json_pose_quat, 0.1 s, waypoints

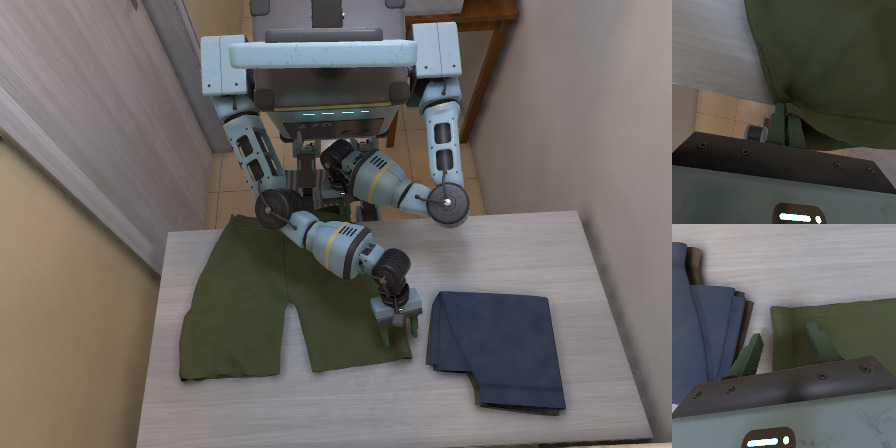R 638 139 49, 52 12 -85, 22 -98 -1, 62. L 284 22 22, 35 8 -93, 1 -100 -8, 2. Base. Camera 896 7 1153, -46 -1 -89, 4 100 -3
{"right": {"position": [0.638, 0.139, 0.049], "rotation": [0.033, -0.955, -0.106, -0.276], "gripper": 0.062}, "left": {"position": [0.284, 0.022, 0.022], "rotation": [0.039, -0.983, 0.002, -0.178], "gripper": 0.002}, "base": [0.000, 0.000, 0.000]}

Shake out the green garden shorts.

{"right": {"position": [0.638, 0.141, 0.029], "rotation": [0.036, -0.955, -0.100, -0.275]}, "left": {"rotation": [0.039, -0.983, 0.002, -0.177], "gripper": 0.000}}
